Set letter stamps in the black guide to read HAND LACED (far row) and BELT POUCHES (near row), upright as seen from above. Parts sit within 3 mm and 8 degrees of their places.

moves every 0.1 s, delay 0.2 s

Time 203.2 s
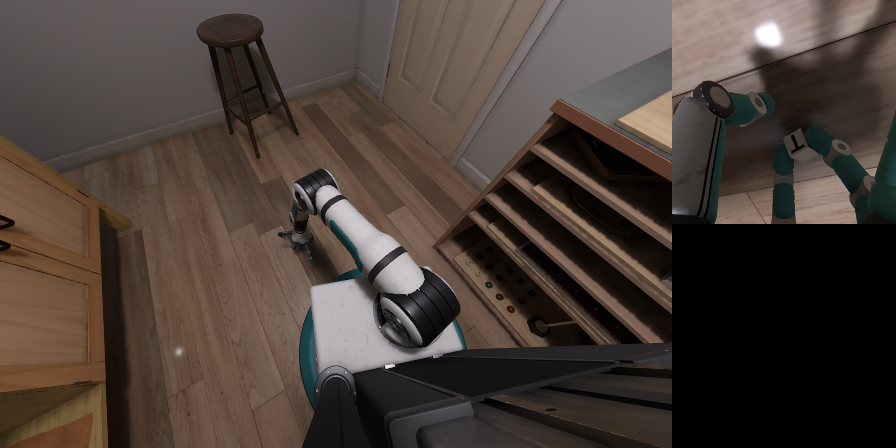C560 R455769375491599490569514571036t500474646i613464629m515521647r484521647l387463629e487616342 E490560

R503497504485500515500
R502497503490500511500
R501499501495500506500m495499498r505499499
R501501500
R501501500
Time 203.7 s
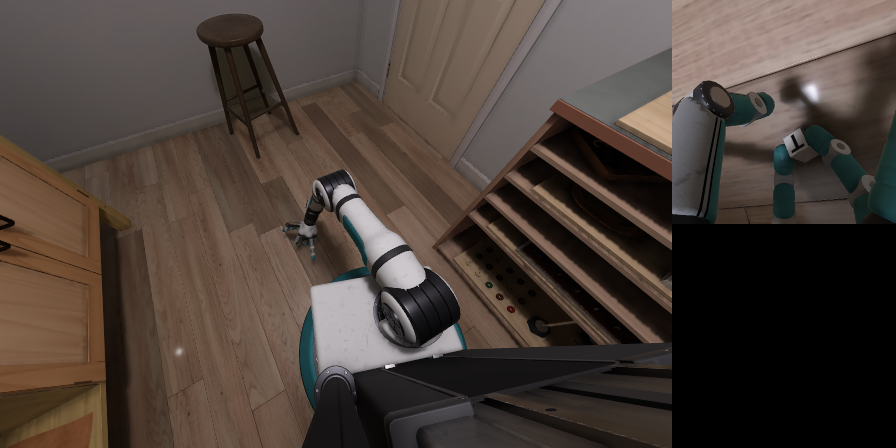C560 R456767377468589467562546564036t500474646i613464629m515521648r484522647l387463629e499624349 E490560

R501502500m495500498r506498498
hold
R502500502m496500498
R502500502t500497500m498504498r503502498
Rt500494500m500507498r501505498
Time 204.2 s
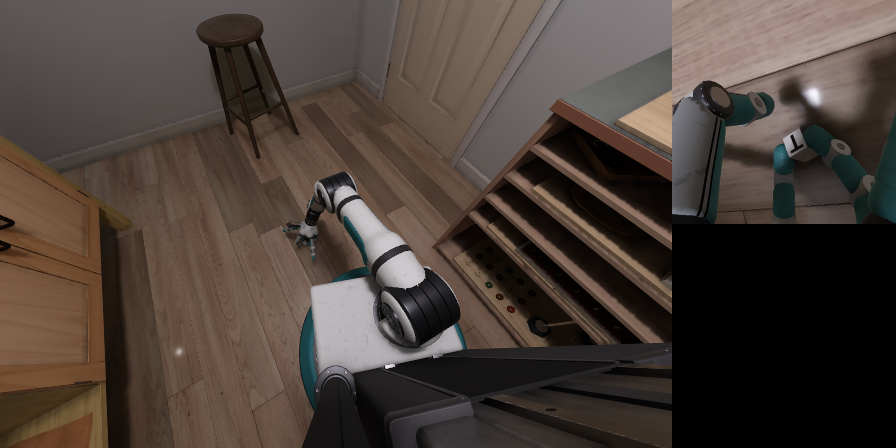C560 R456768377467588466561547563036t500474646i613464629m515520646r485521647l387463629e500626350 E490560

Rm500508499r500506499
Rm500507500r500505500
Rm501505501r499504500
Rm501503501r499502500
Rm501502502r499501501
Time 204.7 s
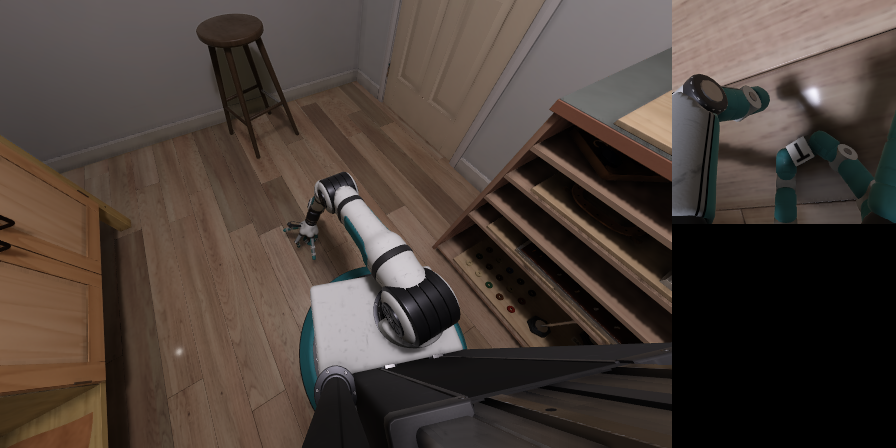C560 R456769377467588467562547563047t500468647i613464629m517527645r484526645l387463629e501627350 E490560

Rm501499501r499499501
R500499500m501497501r498498501
hold
R500497500
R500493500
